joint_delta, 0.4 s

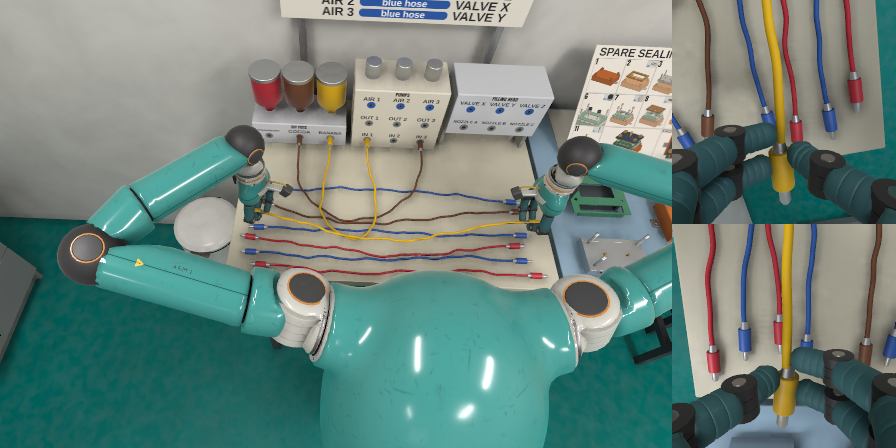R joints 104 96 -63 138 109 -91 64, 341 -266 122, 1 -3 -100, 100 7 1, 7, tips 0 -11 143, 12 12 145, -12 13 146. L joints 94 112 -59 133 109 -86 30, 348 349 125, 4 2 -100, -96 29 -3, 6, tips 0 11 143, 12 -12 146, -12 -14 146. Torso joints 413. Base. Camera -169 184 951, 51 -1 -86, 2 -100 2

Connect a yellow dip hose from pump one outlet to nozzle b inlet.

R512458508427502467313493t500514493i500488495m500486494 L535371537451500425445494t500489495i500510496m500512495 B500500500
